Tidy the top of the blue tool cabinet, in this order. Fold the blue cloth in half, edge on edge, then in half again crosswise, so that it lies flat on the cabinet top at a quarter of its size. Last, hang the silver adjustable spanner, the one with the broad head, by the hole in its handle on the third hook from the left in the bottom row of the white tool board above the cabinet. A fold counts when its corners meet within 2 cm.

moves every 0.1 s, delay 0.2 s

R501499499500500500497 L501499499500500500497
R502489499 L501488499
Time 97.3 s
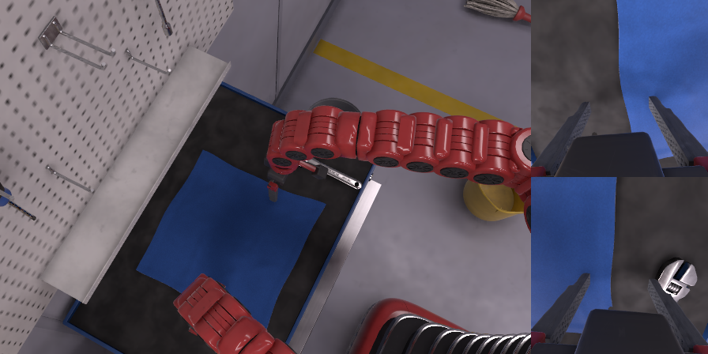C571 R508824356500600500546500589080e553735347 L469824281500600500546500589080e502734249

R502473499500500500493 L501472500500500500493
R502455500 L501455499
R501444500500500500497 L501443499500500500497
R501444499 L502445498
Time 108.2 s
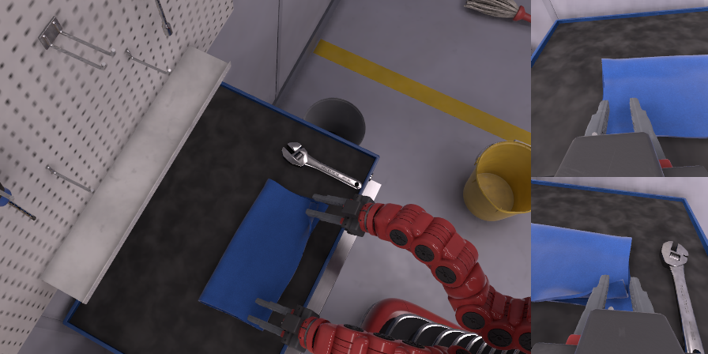C571 R524819342425557534542500591028e605798282 L492819283426557535542500591028e590795250

hold
R501498500 L501497500
R501492500e500493501 L501492499e501491501
R501483499e500484501 L501483499e501482501
R500474499e499476500 L501474499e500475501
R501470499e498473501 L501470500e499474501
R501470499e499474502 L501470500e499474501
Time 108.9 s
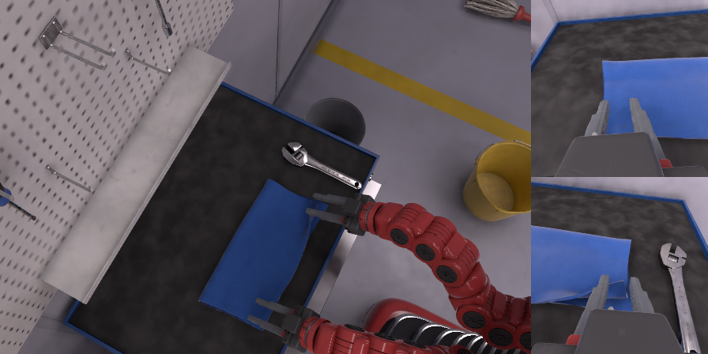C571 R524817342425557534542500591028e605795282 L492817282425557535542500591028e590793250

R501475499e500475500 L500475500e500475500
R500484499e500481499 L500483499e501481500
hold
R501497500
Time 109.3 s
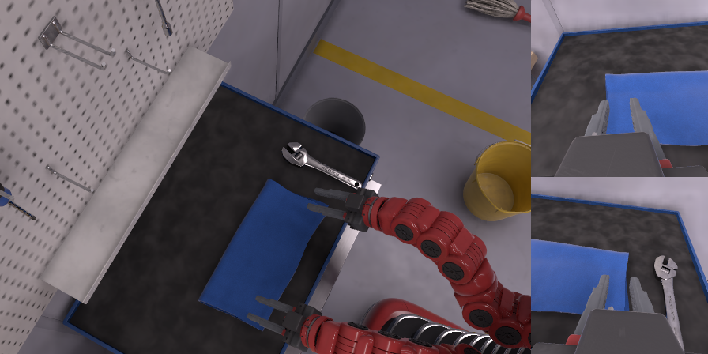C571 R524807342425557534542500591028e605786283 L492807283425557535542500591028e590783251

hold
hold
hold
R502501501498496497503e504507522 L503499519497506499503
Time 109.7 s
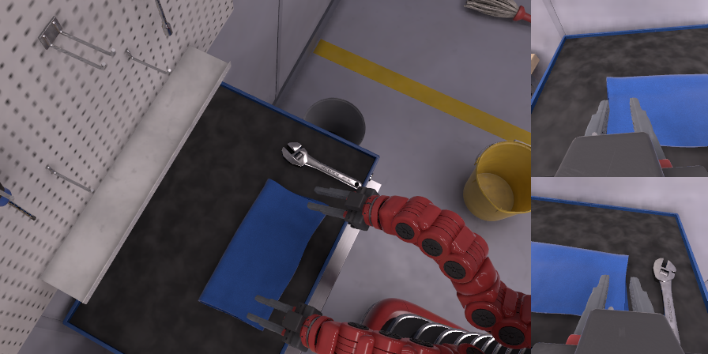C571 R524805342425557534542500591028e605783282 L492805282425557535542500591028e590781251

R503506502495491494506 L505499540493512497506
R506512505492486490500 L506500562489518495500
R506515506491483489505 L508501574487521493503
R506514506490482489500 L508500581487523493500
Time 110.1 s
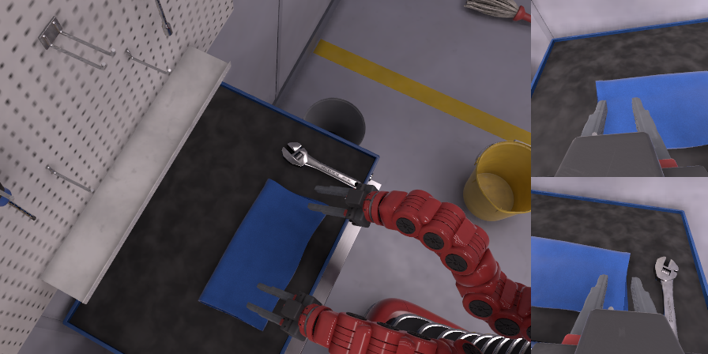C571 R524807342426561528537502593034e606785288 L493805291430560538550504587034e587780253

R507514505491482489503 L511500582488523493503
R507513504492485490500 L512499576490519494500
R506512502494488493500 L513500569493514495500
R505511499496493496500 L516506560496509497500
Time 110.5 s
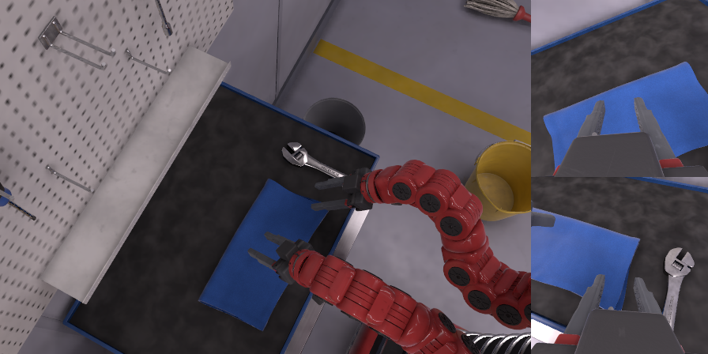C571 R526813344431572506517508598040e599784301 L495806320445572543571512570040e574777266

R504509496 L517513553
R502507494 L517520548
R501508492 L516526543
R500508493 L513528534
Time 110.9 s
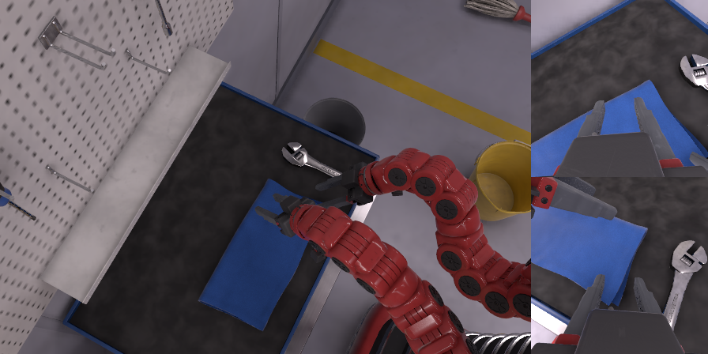C571 R528817344435576497510512599040e596784308 L499809341452576544577513562040e568772279

R500510494 L510527524
R500512496 L507524513
R501513497 L505520505
R501513498 L502513501
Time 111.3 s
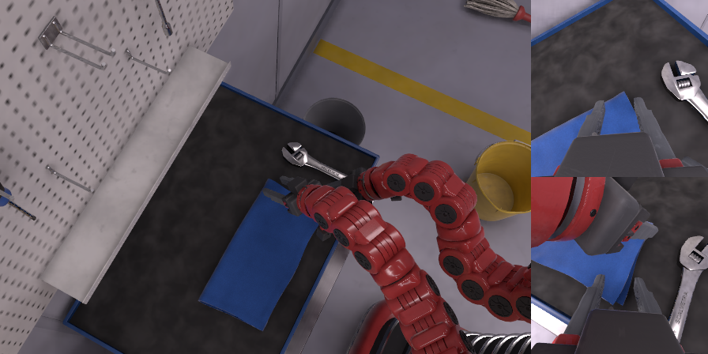C571 R527821342435576497510512599040e598785305 L503821354452576544578513562040e567773284

R501510499 L501510499
R501506499
L501503498
hold
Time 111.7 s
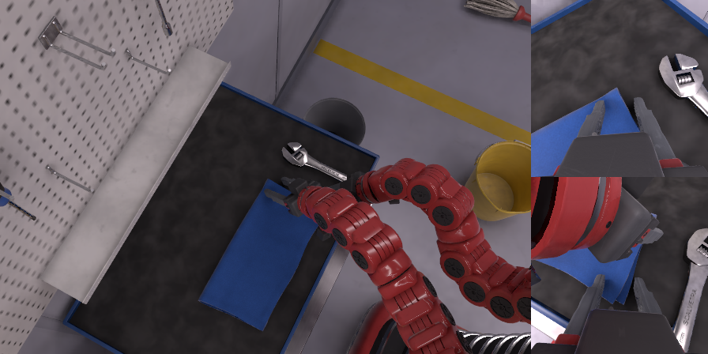C571 R527825342435576497510512599040e599787305 L504825354452576545578513562040e566775283

hold
R501501499 L501501499
R501502499
L501502499
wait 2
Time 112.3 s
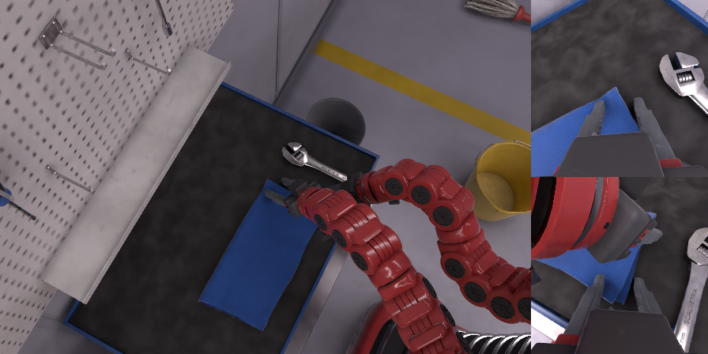C571 R527825342434575497510512599040e599787305 L504825354452575545578513561040e566775283

hold
R501502498500500499460 L501502498499500499460
R500502497 L500502497
R499502495 L499502496
R499502495 L497502495
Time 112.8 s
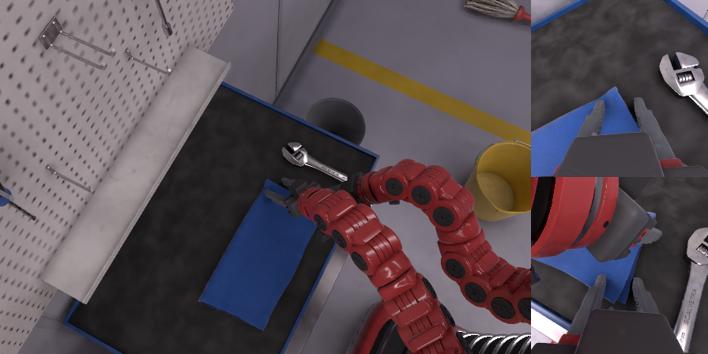C571 R527825342434575497510512599022e599787305 L504825354453576545578512561035e566775283

R499503495 L498502496
R499503495 L498503496
R499503494 L498503496
R499503494 L497503495
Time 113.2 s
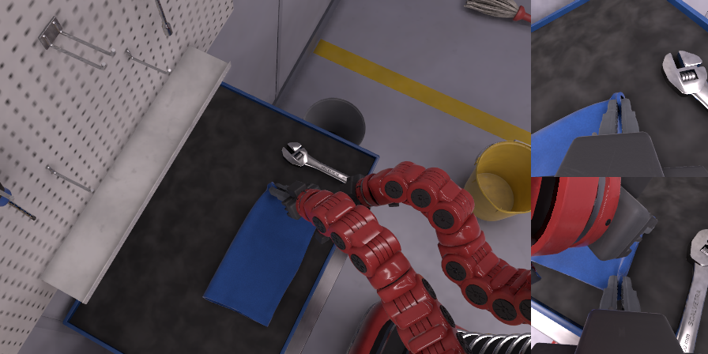C571 R527825341434575498510512599005e599787304 L503825353453576545578512561005e566775283

R499503493 L497502494
R499503493 L496503494
R499503494
hold
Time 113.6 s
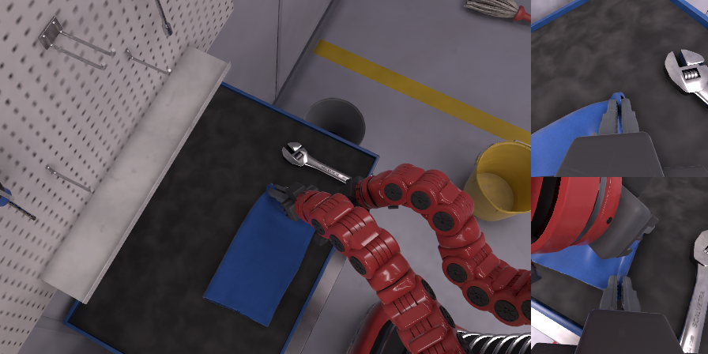C571 R526825340434575498510512599005e599787303 L502825352453576545578512561005e566776282

L498502497
hold
hold
hold
hold
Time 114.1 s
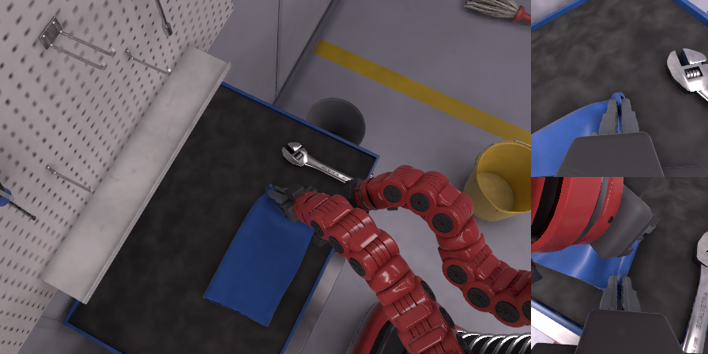C571 R526825339434575498510512599005e599787302 L502825351453576545578512561005e565776281

hold
Le496504498
hold
R500499496 L498499497e494506496
R497490493499500498500 L497490494
R494480489 L494479489
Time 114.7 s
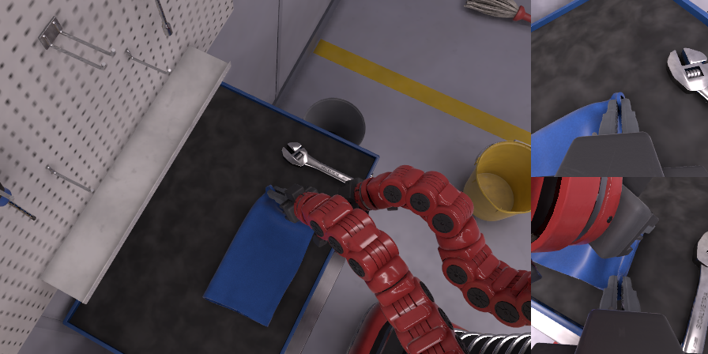C571 R526825339434575498510512599005e599787302 L502825351453576545578512561005e565777281

R491469485500499497500 L492469485
R490465480500499497500 L490463480501500500500
R487463474502499496500 L488462475503500499500
R484464469503499495500 L484463470506499498500
